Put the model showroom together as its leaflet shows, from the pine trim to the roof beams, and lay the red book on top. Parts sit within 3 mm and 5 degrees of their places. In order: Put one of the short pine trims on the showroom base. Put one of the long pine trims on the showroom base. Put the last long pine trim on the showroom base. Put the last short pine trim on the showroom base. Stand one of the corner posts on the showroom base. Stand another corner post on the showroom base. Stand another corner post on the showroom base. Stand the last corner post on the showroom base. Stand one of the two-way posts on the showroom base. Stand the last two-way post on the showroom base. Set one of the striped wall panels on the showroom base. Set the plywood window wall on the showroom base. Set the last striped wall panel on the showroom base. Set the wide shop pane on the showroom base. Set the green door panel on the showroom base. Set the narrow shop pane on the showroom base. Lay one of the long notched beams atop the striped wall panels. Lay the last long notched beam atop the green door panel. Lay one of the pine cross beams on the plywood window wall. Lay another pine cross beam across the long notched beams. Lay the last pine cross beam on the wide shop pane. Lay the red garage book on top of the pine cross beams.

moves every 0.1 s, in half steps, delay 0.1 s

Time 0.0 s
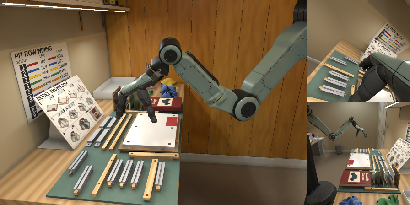C521 R482583433500600500406500535115t519487648i527625649m505626650r484626645e578579442

hold
R500490500
R500472500
R500462500
R500460500
R500470500
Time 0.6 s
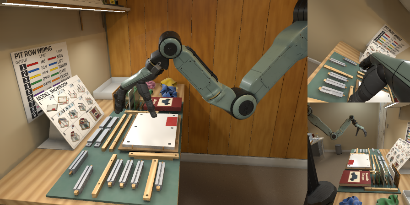C521 R482576433500600500406500535115t519487648i527625649m505626650r484626645e575576441

hold
hold
hold
hold
Ri501500500m501500500r500488501
Ri502500500m502500500r500451492
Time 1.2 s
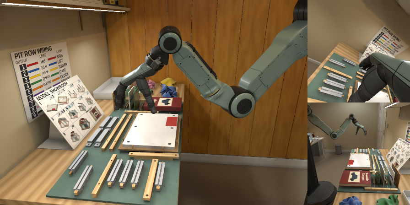C521 R482575433500600500406500535115t519487648i527625649m505626650r484623646e574575441

Ri503500500m502500500r502430465
Rm502500500r503441438
Rr504473445
hold
Rr500500491
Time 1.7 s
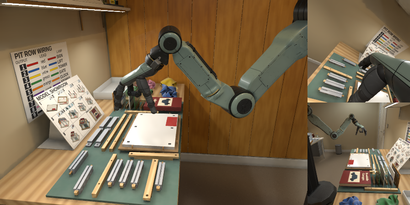C521 R482575433500600500406500535115t519487647i530625649m508626650r487548582e574575441

Ri500499500
R494508500500498500500t500504501i500494501m500496500
R482522498499496498500t500507501i500491501m500493500
R467542496499494496500t500510501i500489500m500490500
R450560496499492498500t500510500i500490500m500490500
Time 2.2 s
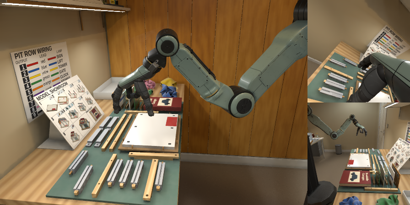C521 R478579432502600500405502533104t520494649i530615650m508619650r487548580e573574441

R439572495499488498500t500510500i500490500m500489500
R437578494499488496500t500510500i500490500m500489500
R437578494497488497500t500511500i500489500m500489500
R434578493497488499500t500511500i500489500m500489500
R439574493497488499500t500511500i500489500m500489500
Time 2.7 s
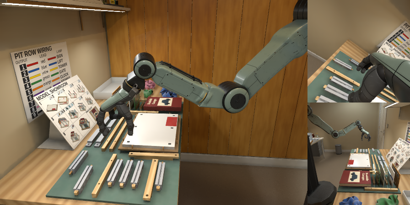C521 R461601430507600499403507522070t520511649i530598650m508601650r487548580e567569443

R446566495498490501500t500510500i500489500m500489500
R453558497498492501500t500510500i500489500m500489500
R463546496498492501500t500509500i500489500m500489500
R473530496t500509500i500489500m500489500
R487514500t500510500i500494500m500489500
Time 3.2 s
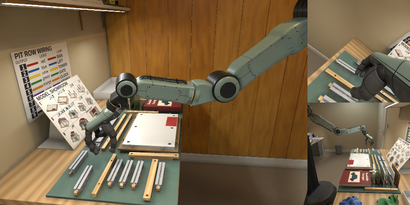C521 R449615429510600499401510514037t520526649i530580650m508583650r487548580e559559444

Rt500510500i500494500m500495500
R500500500t500506500m500495500
Rt500504500
Rt500501499m500498499
R500502500t500501500m500499500
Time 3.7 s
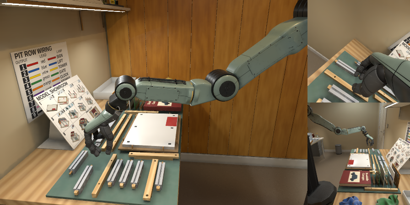C521 R449616429508600499401509514021t520535649i530574650m508575650r487548580e559560444

R500512500e500512500
R501528502t500504499i500498499m500498499r500500499e498528501
R501542502t500502500i500501500m501500500e500538500
R500546500i500501500r500500501e500538500
R500542500r500500501e500536500
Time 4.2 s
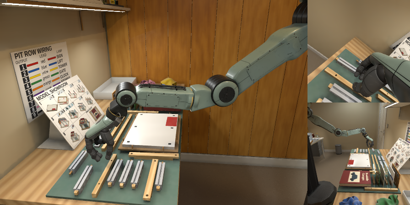C521 R449624429508600499401509514018t520537649i530575650m509575650r487548579e559567444

R500530500e498536501
Rm499500500e498526501
hold
R500498500
hold
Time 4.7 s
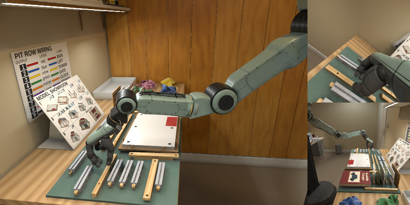C521 R449628429508600499401508514019t520537649i530575650m508575650r487548580e559572444

hold
R500510500500498500500
R500516500
R500518500
R500518500
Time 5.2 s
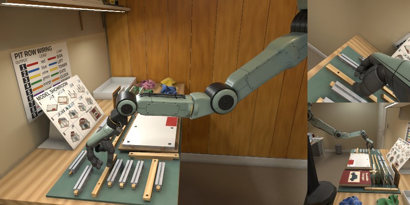C521 R449631429509600499401509513019t520537649i530575650m508575650r487548580e559572444

hold
hold
R500500500
hold
hold
R500506500
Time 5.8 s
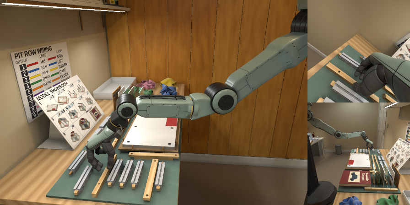C521 R449632429508600499401508513019t520537649i530575650m508575650r487548580e559572444

R501514502
R501518502
R501518502
R501516502
R500512500
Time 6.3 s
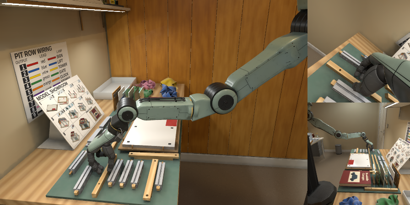C521 R449636429508600499401509513018t520537649i530575650m508575650r487548580e559572444

R496506501
R494502500
R490498501
R490498501
hold
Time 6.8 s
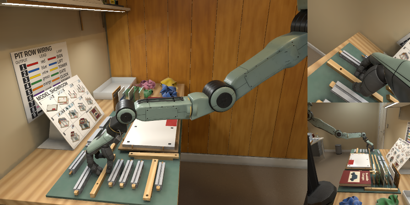C521 R447637429508600499401509513019t520537649i530575650m508575650r487548580e557569444

Rt500498500i500502500m500502500
R502490499
R504482499
R504488501
hold
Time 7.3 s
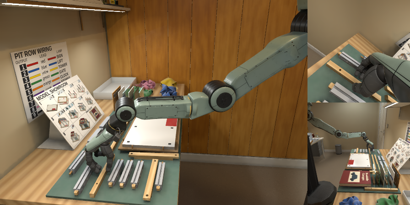C521 R447635429508600499401508513022t520535649i530577650m508577650r487548580e558570444

R502500499
hold
hold
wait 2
R498506501
R498512501
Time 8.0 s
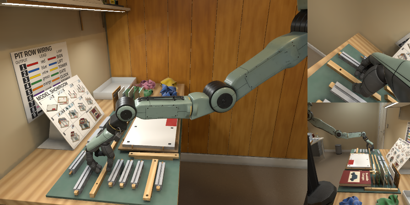C521 R448635429508600499401508513022t520535649i530577650m508577650r487548580e558570444

R498516501501500497500
R498514501
R500508500
hold
hold
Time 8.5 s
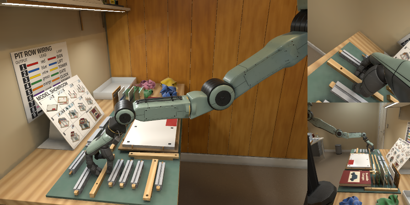C521 R447638429510600499401510513022t520535649i530577650m508577650r487548580e557568443

Rt500502500i500498500m500498500
Rt500506500i500495500m500495500
Ri500495500
Rt500505500i500494500m500495500
Rt500501500i500499500m500499500
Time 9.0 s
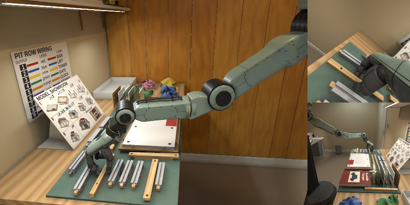C521 R447638429509600499401509513014t520540649i530573650m508573650r487548580e557568443

Rt500509497i500496498m500496498r500500499
Rt501518494i499493497m500493496r500500496
Rt502523491i498489496m500490495
R500498500t502521492r500500496
R500490500i498488496m499489495r500500497
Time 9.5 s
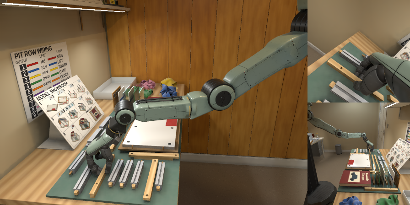C521 R447638429510600499401510513011t520542648i531572650m509572650r487548576e557568443

R500480500r500500497
R501470502r500500497
R501462502r500501497
R500464500
R500472500r500501497
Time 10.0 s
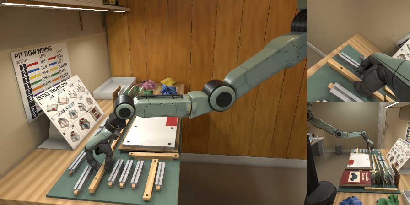C521 R447631429509600499401509513011t520542648i531572650m508572650r487549571e557569444

R500484500
hold
Rr500502498
hold
hold
R500494500
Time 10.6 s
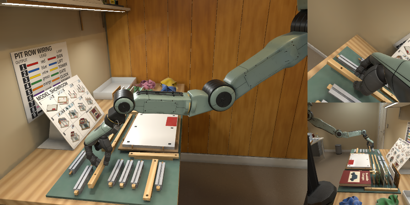C521 R447628429509600499401509513011t520542648i531572650m508572650r487551567e557569444

R500482500e503486501
R500464500e503472501
R502454499e503464501
R502456499e503464501
R500462500e501464502
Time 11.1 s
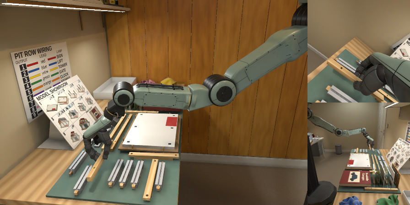C521 R447619429509600499401509513011t520542648i531572650m508572650r487551567e557562444

R500476500e501466502
Re503478501
hold
hold
hold
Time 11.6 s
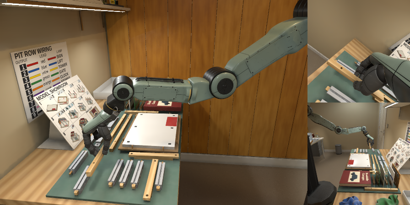C521 R447616429509600499401509513011t520542648i531572650m508572650r487551567e557557444

hold
R506498506499492503500
R515500512499484503500
R523504520500476500500
R529504524498470501500
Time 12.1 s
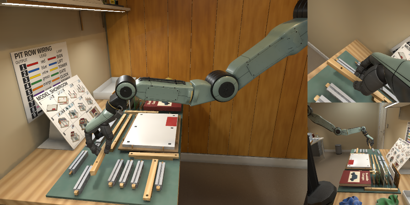C521 R450616432508600500400508502011t520542648i531572650m508572650r487551567e561562446

R532506527498466501500
R535508528498464501500
R535506530498464501500
R535506530498464501500
R534506531498464501500
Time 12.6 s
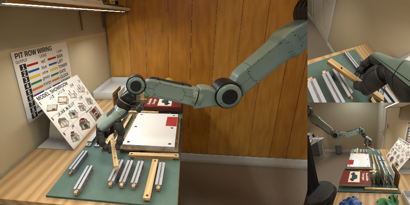C521 R459618440506600502405506469011t520542648i531572650m508572650r487551567e568572455

R535508528497462499500
R535508528497462499500
R534506531498464501500t503520493
R534504531498464501500
R535506530499464498500
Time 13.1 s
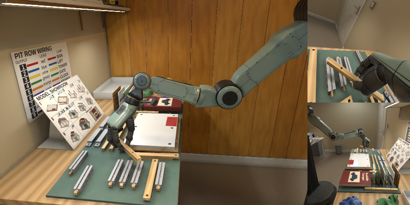C521 R469620448504600502422505437011t520542648i531572650m508572649r487551567e572575462

R535508530499464498500
R535508528497464499500
R535506528497462499500
R535506530498462501500
R535506530498464501500
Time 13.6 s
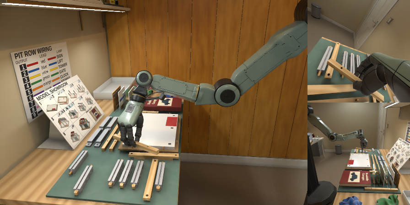C521 R478622456502600503449503414011t520542648i531572650m508572649r487551567e572575469

R535508530499464498500
R535506528499464498500
R532508527500466500500
R527512525500470500500
R522518520499476498500
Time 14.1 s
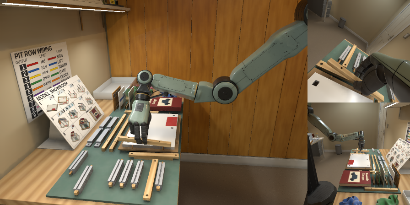C521 R488624464500600502479502402011t520542648i531572650m508572649r487551567e572573473

R514518510499486498500
R506516504
R503510501
R500504500500500500500
hold
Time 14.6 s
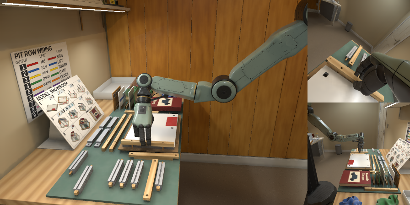C521 R489628465501600502486502401011t520542648i531572650m508572649r487551567e571573474

hold
hold
R502502499500498500500
R502504499
R502504499
R502506499
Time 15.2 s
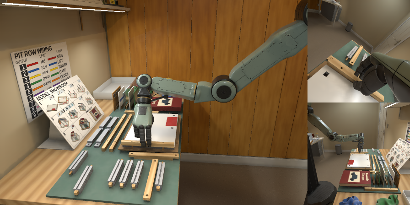C521 R490628465501600502487502401011t520542648i531572650m508572649r487551567e571573474

R500508500
R500508500
R500504500
hold
hold
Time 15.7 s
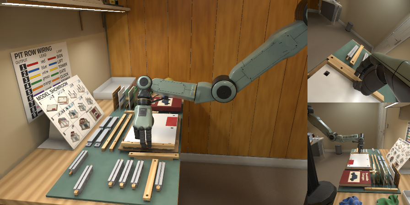C521 R490630465501600502487502401011t520542648i531572650m508572649r487551567e571573474

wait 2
R500500500t501510497i499494498m500494498
Rt499500500i500499500m500499500
Rt500499500i500501500m500501500
hold
Rt500500499i500501500m500501500
Ri500501500m500501500
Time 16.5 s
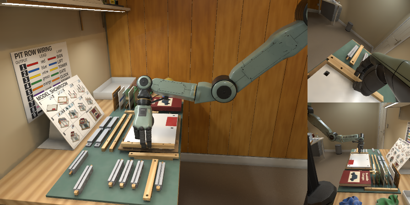C521 R490630465501600502487502401015t520540648i531573650m508573650r487551567e571573474

Rt500496500i500505500m500505500r500500501
Rt500492501i500506500m500506500r500498506
Rt500494501r500497508
Rr500497508
Rr500499506
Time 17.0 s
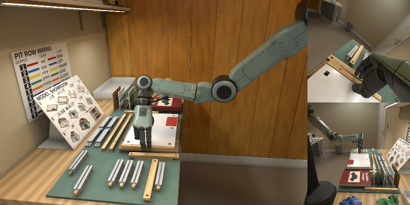C521 R490630465501600502487502401027t520533649i531579650m508579650r487549574e571573474

Rr500500504
R500494500
R499484503
R492474509501506502500r500500501
R485466518501516502500
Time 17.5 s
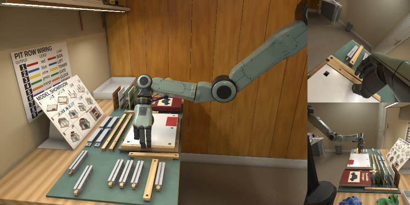C521 R489628465500600502486502401028t520533649i531580650m508580650r487548579e571573475

R478466529500524500500t500504500i500496500m500496500
R470472537498530501500t500505499i500497499m500497499
R466476543499534503500t500501500i500498500m500499500
R464476544499536503500t500501500i500499500m500499500
R464476544499538503500t500507498i499496499m500496499r500500498
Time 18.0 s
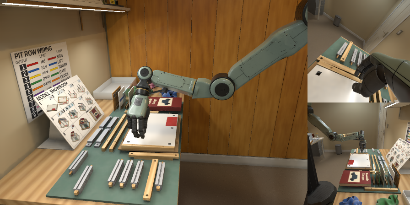C521 R482620475500600501460501408022t520536648i531577650m508577650r487548580e571571479

R464476544499538503500t499500500i500499500m500499500r499500500
R464476544499536503500t500502500i500499500m500499500r499500500
R464478544501536502500t500504499i500498499m500498499r500500498
R464478544501538502500t500499500i500501500m500501500r501500501
R464476544499538504500t500497501i500501501
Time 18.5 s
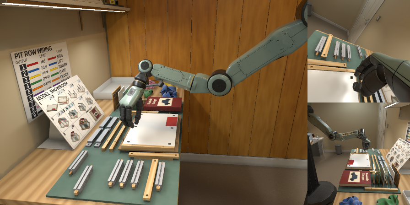C521 R471613487499600500431500428014t520541647i530573649m508574649r486548578e569568483

R465476546499538504500m500502501
R464476544501536502500
R464476544501536502500
R462478544499538504500
R464478544499538504500
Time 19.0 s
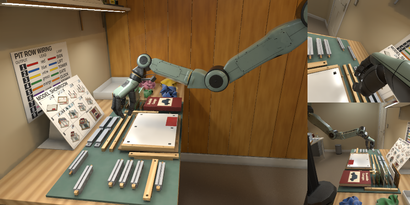C521 R461607499497600500410497457020t519537649i530575650m508576650r487548580e567564486

R464476544501536502500
R464476544501536502500
R464476544501538504500
R465478541501536502500
R465478541501536502500
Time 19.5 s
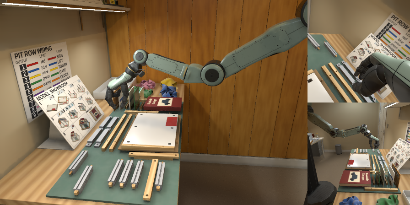C521 R451600511495600500400495492020t519537649i530575650m508576650r487548580e562556488

R470482535501530502500
R479486524501522502500
R488490515501514502500
hold
hold
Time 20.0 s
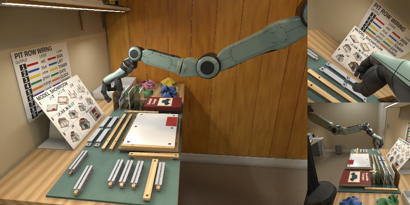C521 R445596519494600500401494514020t519537649i530575650m508576650r487548580e558551489

R499500498
hold
hold
R500504500
R500514500e502514499
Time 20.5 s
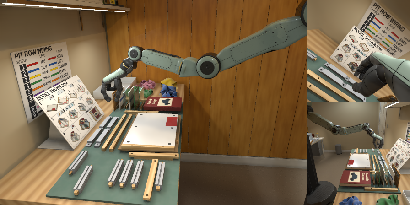C521 R445596518494600500401494513020t519537649i530575650m508576650r487548580e558551488

R500528500e502530499
R500540500e502542499
R500550500e502546499
R500554500e502546499
R500550500e502546499
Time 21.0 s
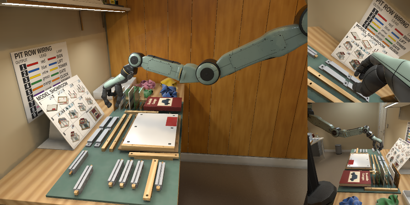C521 R445607518494600500401494513020t519537649i530575650m508576650r487548580e558562488

R500544500e502546499
R500544500e502546499
R500544500e502544499
R500542500e502544499
R500542500e500544500
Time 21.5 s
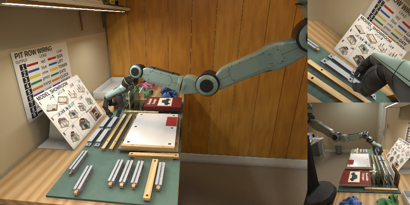C521 R445620518494600500401494513020t519537649i530575650m508576650r487548580e558574488

R500540500e500544500
R500530500e500542500
R500514500
hold
hold
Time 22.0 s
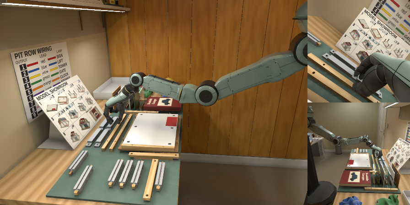C521 R444627519494600500401494513020t519537649i530575650m508576650r487548580e558582488

hold
hold
hold
R500510500
R500518500
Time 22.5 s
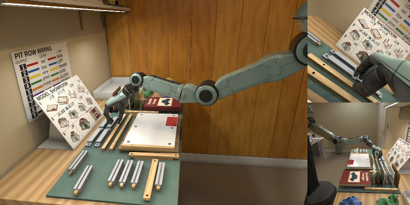C521 R445628518494600500401494513020t519537649i530575650m508576650r487548580e558582488

R500520500
R500518500503502501500
R500512500
R500504500500500500500
hold
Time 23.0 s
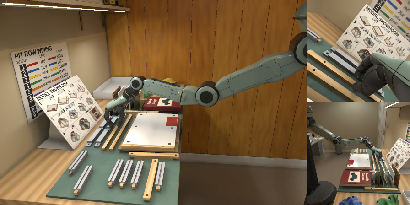C521 R445632519494600501401494514020t519537649i530575650m508576650r487548580e559582488

hold
R502508499
R502514499
R502518499
R503518501
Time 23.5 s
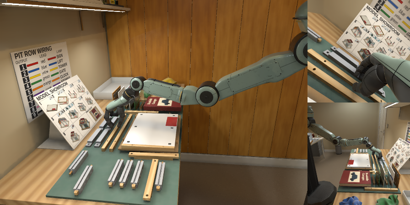C521 R445634519494600501401494514020t519537649i530575650m508576650r487548580e559583488

R501514502
R500508500t500499500i500501500m500501500
R506504498t500498500i500502500m500502500
R512502498
R512500498t500498500
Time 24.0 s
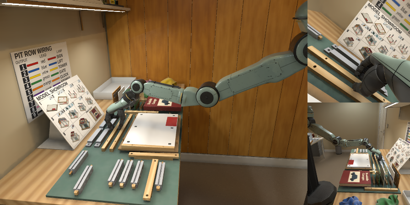C521 R446637518494600501401494514022t519536649i530577650m508577650r487548580e560585488

R512500498
R512502498499500498500
R510500499
R506500500
hold
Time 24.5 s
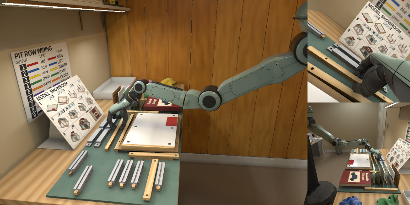C521 R449637518495600501401494514024t519535649i531577650m508578650r487548580e562588487

R500492500499500496500
R496486501500498494500
R494488500500498494500
R494496500498498494500
hold
